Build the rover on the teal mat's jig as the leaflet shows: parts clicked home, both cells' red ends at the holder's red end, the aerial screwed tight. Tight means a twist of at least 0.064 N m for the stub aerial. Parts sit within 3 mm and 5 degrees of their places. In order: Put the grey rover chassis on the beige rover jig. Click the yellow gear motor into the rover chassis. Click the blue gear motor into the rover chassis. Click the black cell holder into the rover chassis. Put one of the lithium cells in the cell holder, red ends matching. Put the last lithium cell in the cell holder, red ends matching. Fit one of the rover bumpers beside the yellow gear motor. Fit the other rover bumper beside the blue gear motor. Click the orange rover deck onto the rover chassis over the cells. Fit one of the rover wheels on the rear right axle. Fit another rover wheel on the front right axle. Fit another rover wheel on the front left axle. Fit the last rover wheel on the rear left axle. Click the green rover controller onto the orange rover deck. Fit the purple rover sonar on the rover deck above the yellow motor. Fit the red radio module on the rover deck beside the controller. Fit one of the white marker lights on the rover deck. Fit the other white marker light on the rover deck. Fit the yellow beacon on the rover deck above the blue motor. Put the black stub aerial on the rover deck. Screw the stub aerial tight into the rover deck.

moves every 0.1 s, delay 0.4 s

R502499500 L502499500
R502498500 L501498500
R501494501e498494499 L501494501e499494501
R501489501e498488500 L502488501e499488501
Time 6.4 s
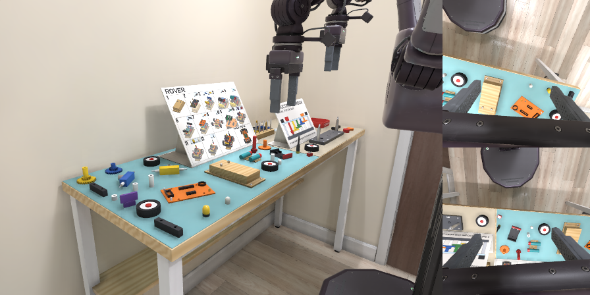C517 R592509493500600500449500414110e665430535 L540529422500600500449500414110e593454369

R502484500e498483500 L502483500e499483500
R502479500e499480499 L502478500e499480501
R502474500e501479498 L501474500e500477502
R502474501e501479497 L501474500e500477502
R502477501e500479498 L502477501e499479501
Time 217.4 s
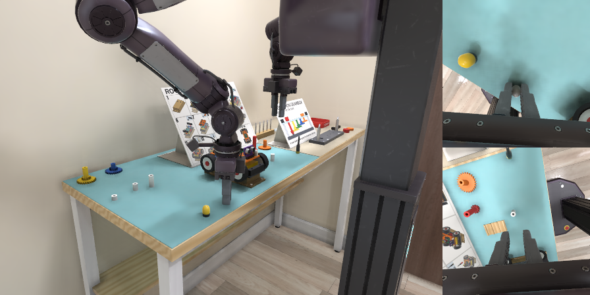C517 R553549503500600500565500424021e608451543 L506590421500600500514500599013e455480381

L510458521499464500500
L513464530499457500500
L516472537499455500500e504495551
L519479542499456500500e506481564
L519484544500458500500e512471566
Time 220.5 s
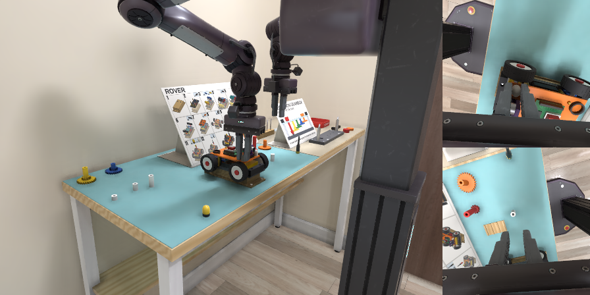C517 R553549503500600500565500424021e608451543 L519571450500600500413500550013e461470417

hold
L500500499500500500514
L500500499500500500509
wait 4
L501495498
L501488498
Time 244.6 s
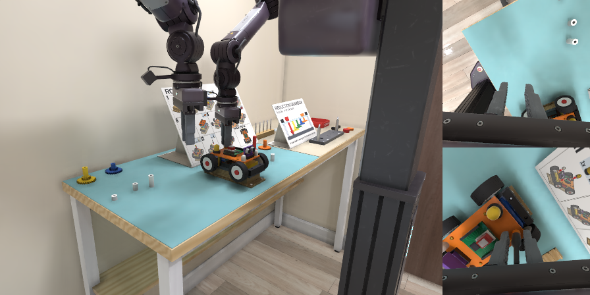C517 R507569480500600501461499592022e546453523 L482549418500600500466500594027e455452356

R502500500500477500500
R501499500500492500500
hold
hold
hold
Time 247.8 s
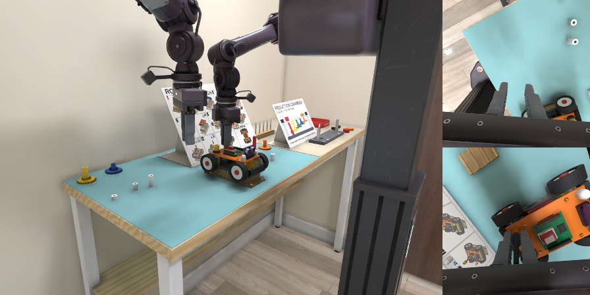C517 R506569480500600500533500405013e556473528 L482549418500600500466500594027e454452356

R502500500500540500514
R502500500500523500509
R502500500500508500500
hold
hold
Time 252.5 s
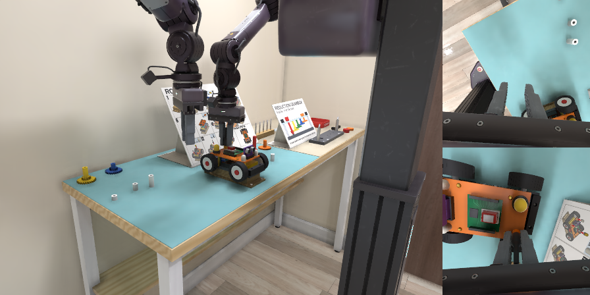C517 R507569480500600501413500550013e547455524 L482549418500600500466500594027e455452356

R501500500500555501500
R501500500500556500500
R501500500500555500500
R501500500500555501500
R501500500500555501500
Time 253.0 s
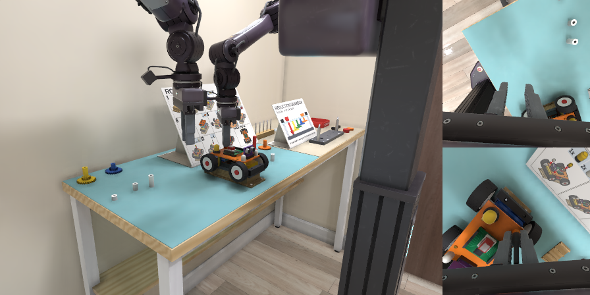C517 R507569480500600500497500600013e552465527 L482549418500600500466500594027e455452356

R501500500500555500500e501503499
R501500501500555500500e499499499
R501500501501555500500e499498500
R502500501501555500500e500501500
R502500501500555500500e499499500
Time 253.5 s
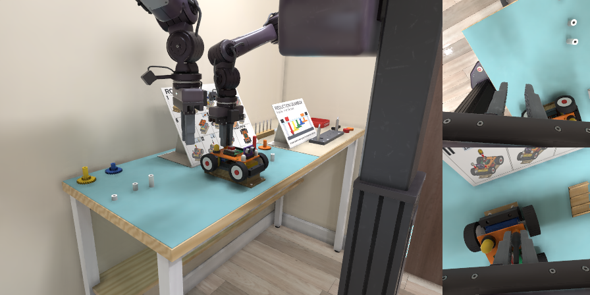C517 R507569480500600500585500552013e556474528 L482549418500600500466500594027e455452356

R502500501500555500500e499500499
R502500501501555500500e498499499
R502500501501556500500e499501499
R502500501500555500500e498499499
R502500500500555500500e499501499
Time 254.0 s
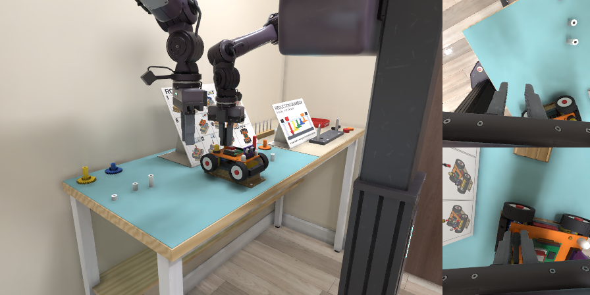C517 R506569480500600500588500452013e556474528 L482549418500600500466500594027e454452356

R502500500501555500500
R502500500500554500500
R502500500500549500500e505510499
R502500500500541500514
R502500500500524500509
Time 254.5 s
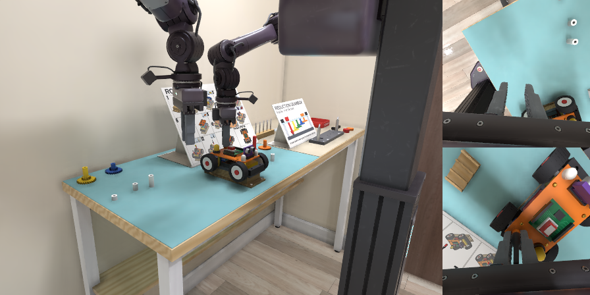C517 R506569480500600500502500400013e556474528 L482549418500600500466500594027e454452357

hold
hold
R501499500500497500500
R501499500500483500500
R501499500500467500500
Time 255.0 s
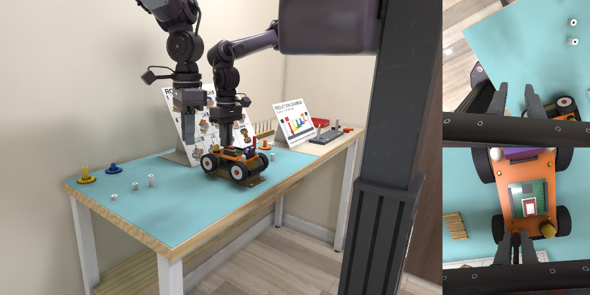C517 R506569481500600500430500429013e559479527 L482549418500600500466500594027e454452356

R501499499500455500500e494489501
R501499499500448500500
R501499500500445500500e493485501
R501499500500445500500
R501499500500445500500
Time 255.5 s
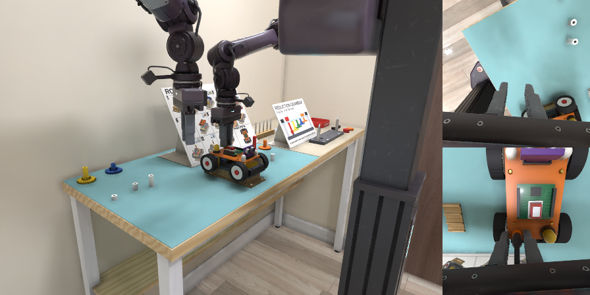C517 R507570481500600500449501414022e558478527 L482549418500600500466500594027e454452356

R502500500500444500500e493485499
R502499501500444500500
R502499500500445500500e492482498
R501500500500445500500
R501499500500445500500
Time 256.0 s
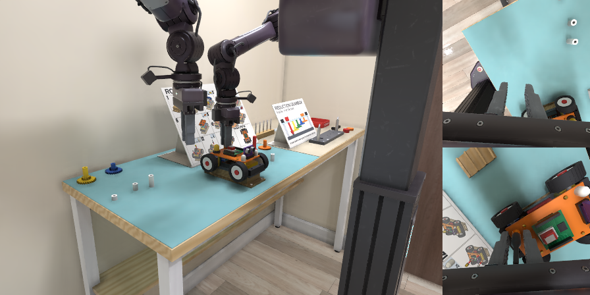C517 R506570480500600501547500412022e554470527 L482549418500600500466500594027e455452356

R501499500500445500500
R502499500500445500500e490483493
R502499500500445500500
R501499500500445500500
R501500501500445500500e494491496
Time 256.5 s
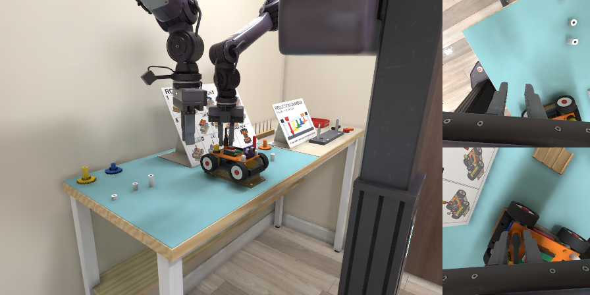C517 R507570480500600500600500498022e550461526 L482549418500600500466500594027e454452356

R502499500500445500500e498498499
R502499500500445500500e499498500
R501499500500445500500e499499500
R501500500500445500500e499501500
R501500500500445500500e499501500
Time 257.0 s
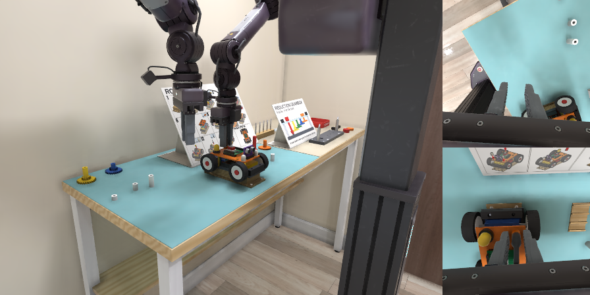C517 R507570480500600500551500586022e546453523 L482549418500600500466500594027e454452356

R501499501500445500500e500502501
R502499500500446500500e499501500
R502499500500452500500e500501501
R501500500500460500478
R501500500500476500500
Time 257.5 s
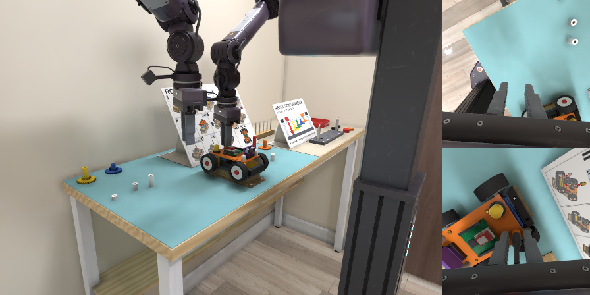C517 R507570480500600500451500587022e545453523 L482549418500600500466500594027e454452356

hold
hold
hold
hold
hold
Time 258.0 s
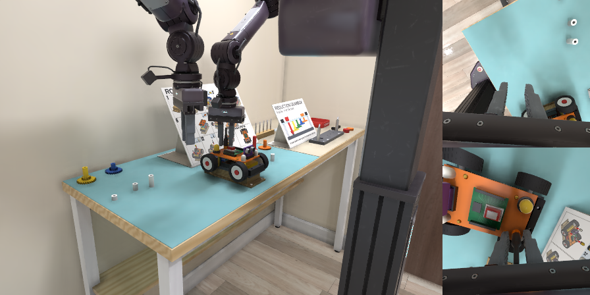C517 R506570481500600500404499526022e545452522 L482549418500600500466500594027e455452356

hold
R502500500500517500500
R502500500500534500500
R502500500500546500500
R502500500500552500500
R502500500500555500500
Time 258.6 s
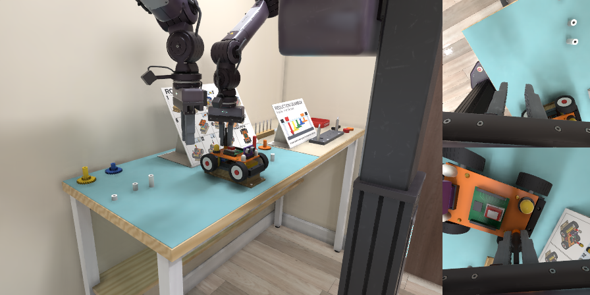C517 R506569480500600501404500529013e545453523 L482549418500600500466500594027e454452356

R501500500500555500500
R501500500500555501500
R501500500500555501500
R501500500500555500500
R501500500500555500500
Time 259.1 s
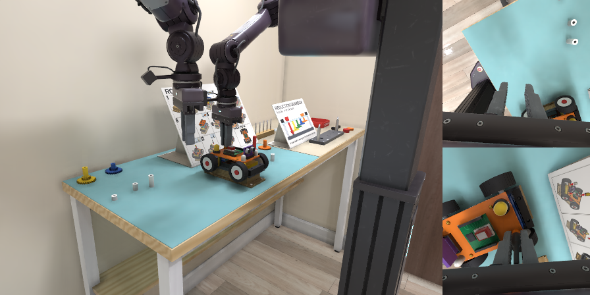C517 R507570480500600501457500590013e549460526 L482549418500600500466500594027e455452356

R501500500500555501500e507513501
R501500500500555501500
R501500500500555500500
R501500500500556500500e501504500
R501500500500555501500
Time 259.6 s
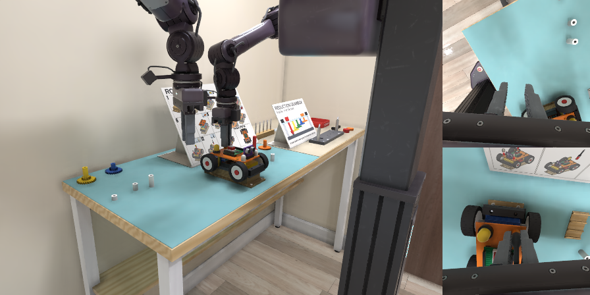C517 R507570480500600500557500583013e554470527 L482549418500600500466500594027e455452356

R501500500500555500500e499499500
R502500501500555500500e499500499
R502500500500555500500e498498499
R502500500500556500500e500500500
R502500500500555500500e498499499
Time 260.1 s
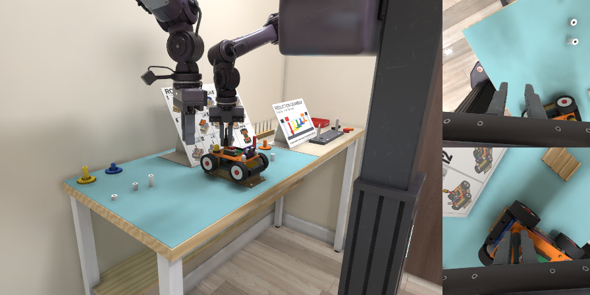C517 R507570480500600500600500492013e556475528 L482549418500600500466500594027e454452356

R502500500500555500500e500502499
R502500500500555500500e499498500
R502500500500555500500
R502500500501554500500e503509499
R502500500500549500500
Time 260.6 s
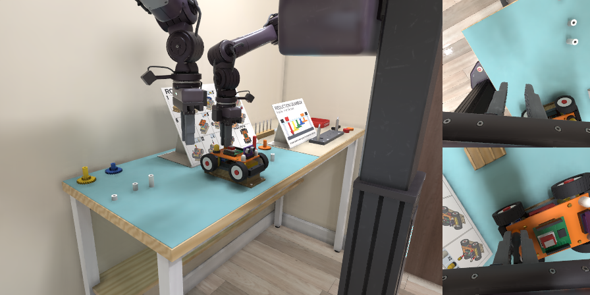C517 R506570480500600500542500409013e556474528 L482549418500600500466500594027e454452356

R502500500500541500515
R501500500500524500509
R501500500500508500500
hold
hold
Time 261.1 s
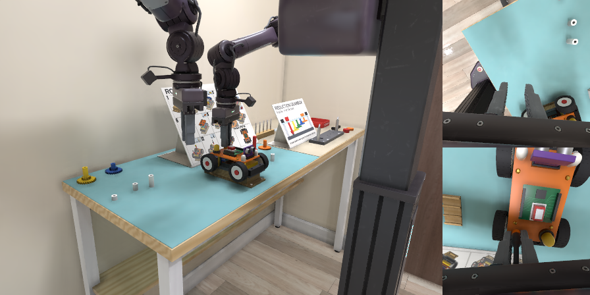C517 R507570480500600500446500416013e558477528 L482549418500600500466500594027e454452356

R501499500
R501499500500497500500
R501499500500483500500e497493501
R502499500500467501500
R502499500500455500500
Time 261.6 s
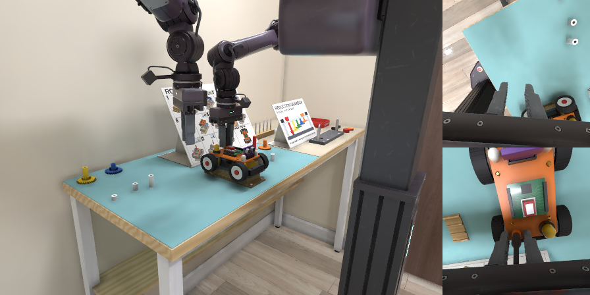C517 R507570480500600500429500429022e558479527 L482549418500600500466500594027e454452356

R501499501500448500500e492486500
R501499500500445500500
R501499500500445500500
R502500499500445500500e492485498
R501499500500445500500
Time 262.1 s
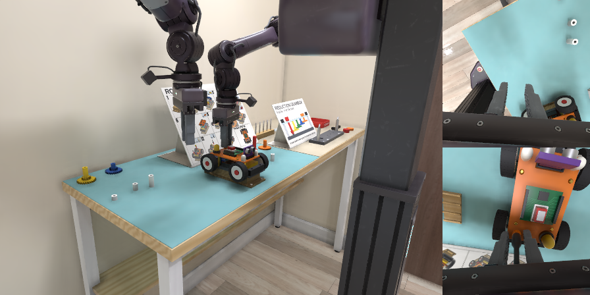C517 R507570480500600500467500406022e557475528 L482549418500600500466500594027e454452356

R501499500500445500500
R502500500500445500500e492485497
R502500500500445500500
R501499501500445500500
R501499500500445500500e490481494
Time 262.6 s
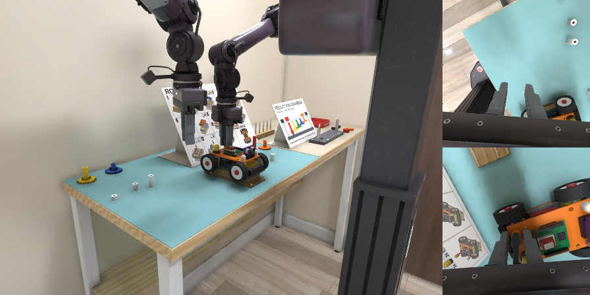C517 R506570480500600500573500431022e552466527 L482549418500600500466500594027e454452356

R502499500500445500500
R502499500500445500500
R501499500500445500500e495491496 Le498500501
R501499500500445500500e498498498 Le499500501
R502500501500445500500e499498500
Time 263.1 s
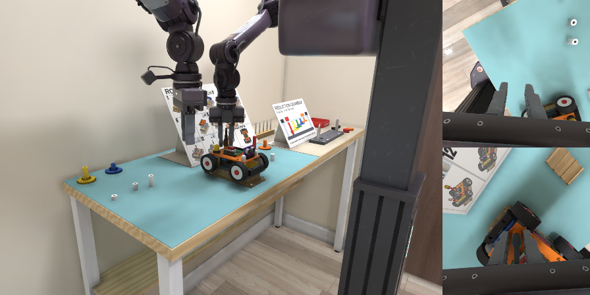C517 R507570480500600500598500519022e548458525 L482549418500600500466500594027e455452356

R502500501500445500500e499499500
R501499500500445500500e500501500 Le499497502
R501499500500445500500e499500500
R501500500500445500500e501503501 Le498499502
R501499500500444500500e499500500
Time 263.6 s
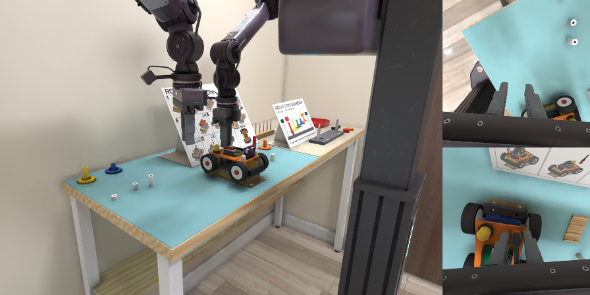C517 R507570480500600500533500595022e546453523 L482549418500600500466500594027e455453356

R501499500500446500500e499499500
R502500500500452500500e499500500
R502499500500460500478e501503501 Le499499501
R501499500500476500500
hold
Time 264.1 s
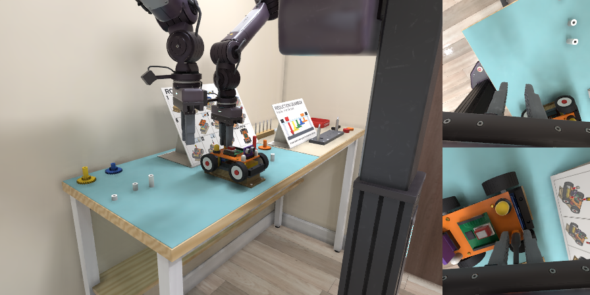C517 R507570481500600501426499568022e545453523 L482549418500600500466500594027e455452356

hold
hold
hold
hold
hold
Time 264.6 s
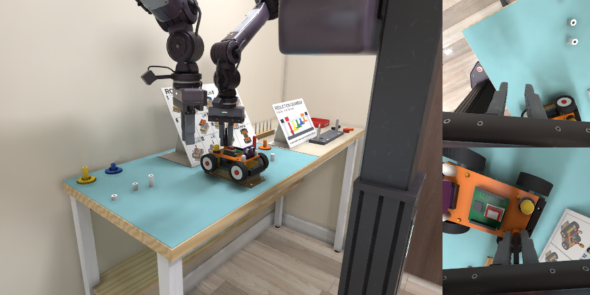C517 R507570480500600501403500526013e546453523 L482549418500600500466500594027e454452356

R501499500500517500500
R501499500500535500500
R502499500500546500500
R502499500500552501500
R501500500500555501500
R501500500500556500500
R501500500500556501500
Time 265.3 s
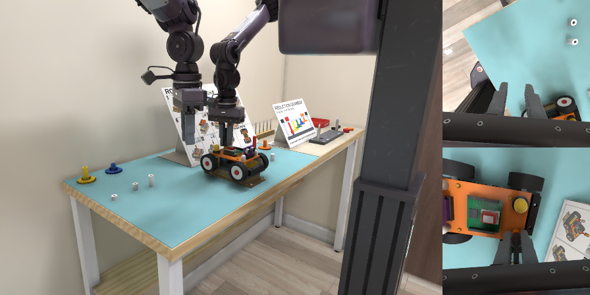C517 R507570480500600501413500550013e547456524 L482549418500600500466500594027e455452356

R501500500500556501500
R501500500500556500500e507515502
R501500500500556500500
R501500500500556501500
R501500500500556501500
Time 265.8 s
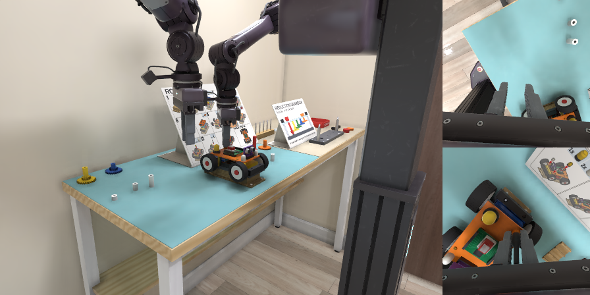C517 R507570480500600500498500600013e552466527 L482549418500600500466500594027e455452356

R501500500500556500500e501505499
R501500500500556500500e498499499
R502500500500556500500e498497500
R502500500500556500500
R502499500500556500500e499500499
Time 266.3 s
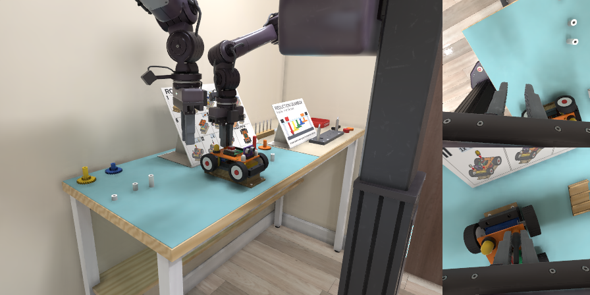C517 R507570480500600500587500550013e556474528 L482549418500600500466500594027e455452356

R502500500500556500500e499499499
R501500500500556500500e498498499
R501500500500555500500e499501499
R500500500501550500500e499502499
R501499501500541501500e499498500
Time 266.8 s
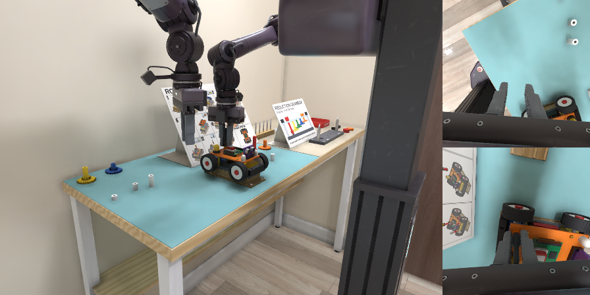C517 R507570480500600500585500448013e556474528 L482549418500600500466500594027e455452356

R501499501500524501500
hold
R501499501500502500500
hold
hold
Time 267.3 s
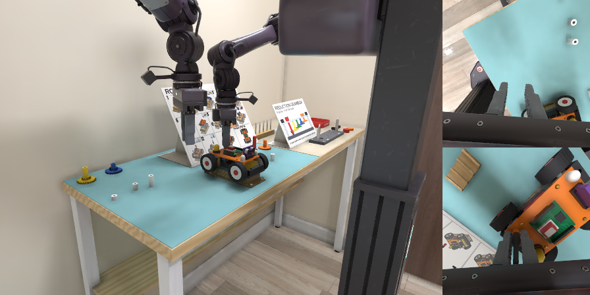C517 R507570480500600500508500400013e556474528 L482549418500600500466500594027e455452356

hold
hold
R501499500
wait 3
R501499500500503500500
R501499500500509500500
R502499500500514500500
R502499500500514500500
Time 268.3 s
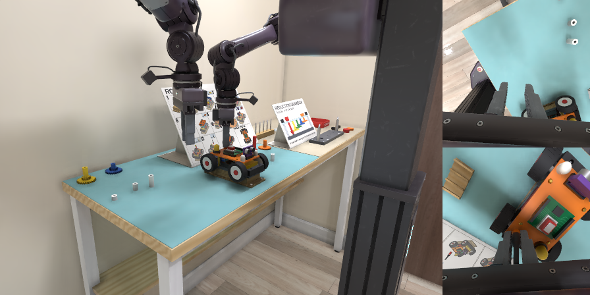C517 R507570480500600500500500400013e556474528 L482549418500600500466500594027e455452356

R501499500500497500500
hold
hold
R502499500
hold
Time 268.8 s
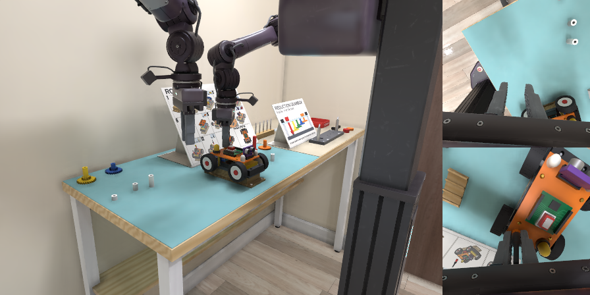C517 R507570480500600500484500401013e557475528 L482549418500600500466500594027e455452356

R501499500500500500515
R501499500500500500509
hold
hold
hold
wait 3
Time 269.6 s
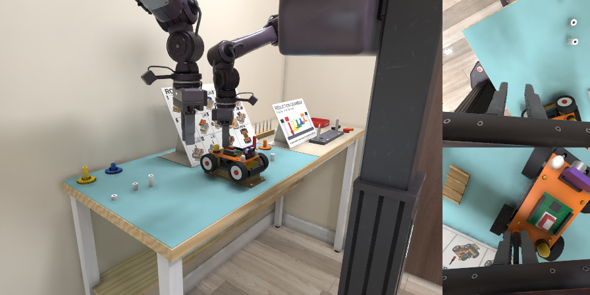C517 R506570480500600500491500400013e556475527 L482549418500600500466500594027e455452356

R502500500
hold
hold
hold
R501499500500499500500
R502499500500498500500
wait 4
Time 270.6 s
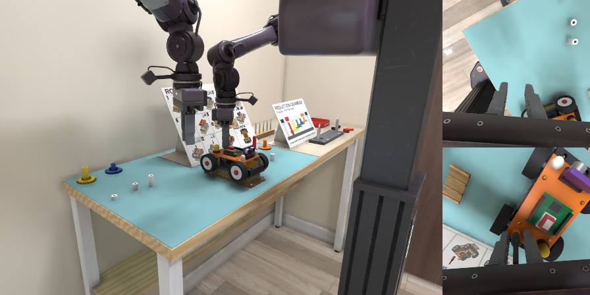C517 R506570480500600500492500400022e556475527 L482549418500600500466500594027e455452356

hold
R501500501500500500491
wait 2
R502499500
R502499500500500501492
R502499500500500501494
R502499500500500500500
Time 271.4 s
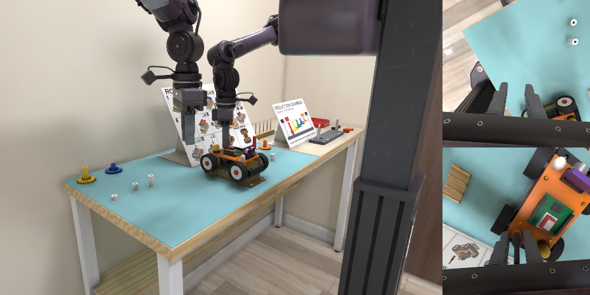C517 R506570481501600500493500400022e556475527 L482549418500600500466500594027e455452356

R502499500500500500494
hold
hold
hold
hold
R501499500
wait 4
R501499500500502500500
R501499500500507500500
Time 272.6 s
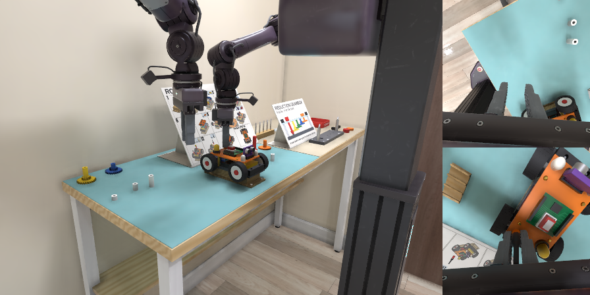C517 R506570480500600500493500400013e557475528 L482549418500600500466500594027e455452356

R501499500500510500500
R501499500500497500500
hold
R502499500
hold
hold
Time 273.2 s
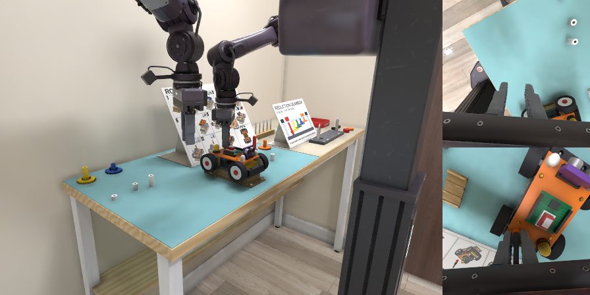C517 R506570480500600500488500401013e557476527 L482549418500600500466500594027e455452356

R502499500500499500514
R502499500500499500509
hold
hold
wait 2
R501500500
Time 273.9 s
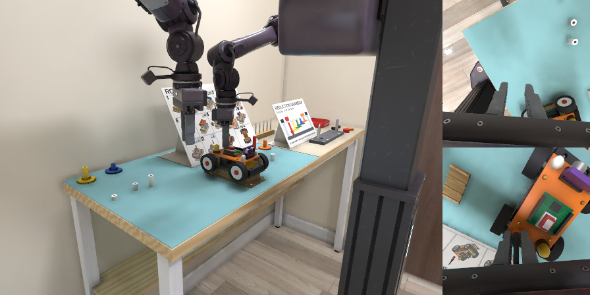C517 R506570480500600500491500400018e557475527 L482549418500600500466500594027e455452356

hold
hold
hold
R502499500500500500478
hold
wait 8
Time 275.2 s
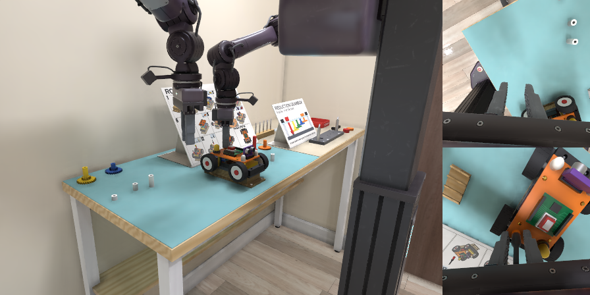C517 R507570480501600500492500400022e556475527 L482549418500600500466500594027e455452356

R501500500500507501500
R501500500500520501500
R501500500500529500500
R501500500500531500500
R501500500500526500500e501504499
R502500500500519500500
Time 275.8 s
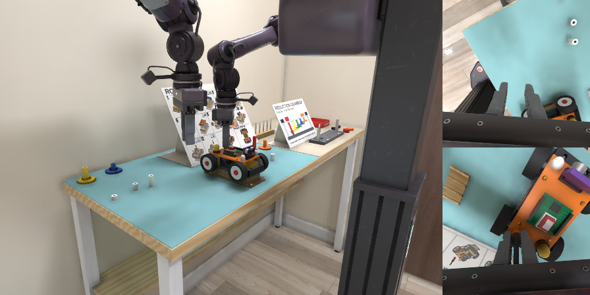C517 R507570480500600500488500401013e557476527 L482549418500600500466500594027e455452356

R502500500500511500500
hold
R501500500500501500500
hold
hold
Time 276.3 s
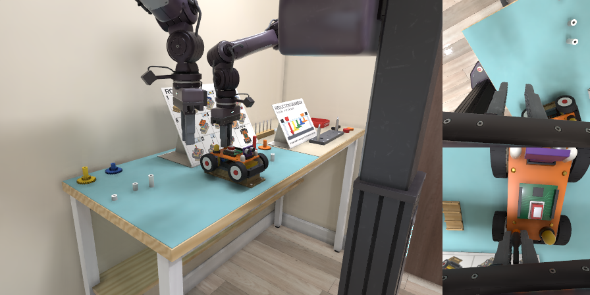C517 R506570480501600500443500418013e558479527 L482549418500600500466500594027e455452356

R501499500500500500515
R501499500500500500510
hold
hold
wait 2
R502496500
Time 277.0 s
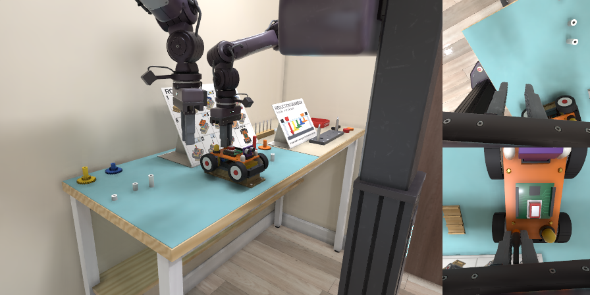C517 R507570480501600500440500420013e558479527 L482549418500600500466500594027e455452356

R502488500e496486503
R501479500e493475505
R501472500e492468505
R502468500500498500500e492463504
R502467499500494500500e494465503
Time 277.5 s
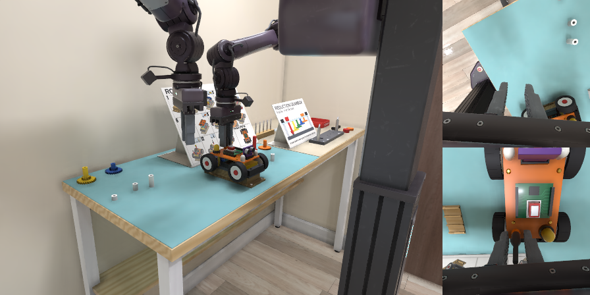C517 R507569480501600500440500420023e558479527 L482549418500600500466500594027e455452356

R504472496500483500500e495467501
R508481492500467500500e493470498
R511488488500457500532
R512493487500454500500
R510495488500453500500
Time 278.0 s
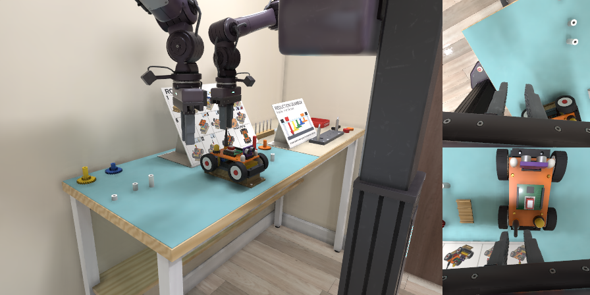C517 R507553480500600500446500416023e555462530 L482549418500600500466500594027e455452356

R510498488500453500500e493489494
R510498489500454500500e494488495
R510499489500454500500e493490493
R509499489500453500500
R509500489500453500500
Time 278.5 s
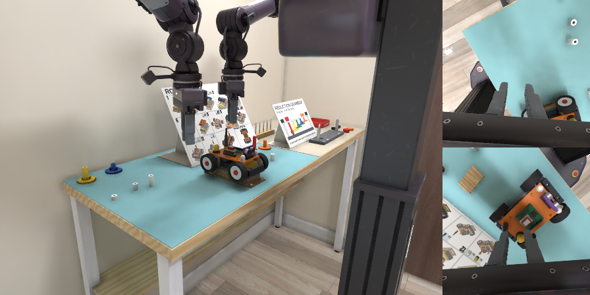C517 R512548473500600500534500406038e551450528 L482549418500600500466500594027e455453356

R510500490500454500500
R511500489500453500500e493490492
R510500489500453500500e492488491
R510501488500454500500e491490489
R510503487500454500500e491493490
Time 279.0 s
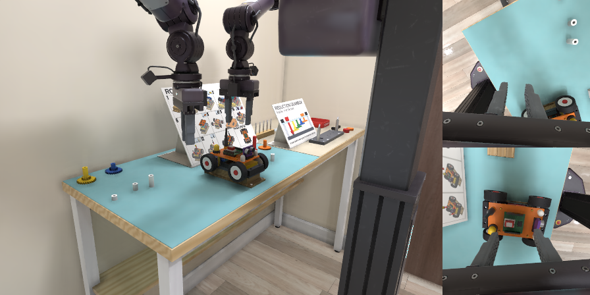C517 R516548468500600500591500459055e548446525 L482549418500600500466500594027e455453356

R511506487500453500500e490495488
R510512489500459500500e489499487
R507520493500471500500
R504524497499482500500
R502522499
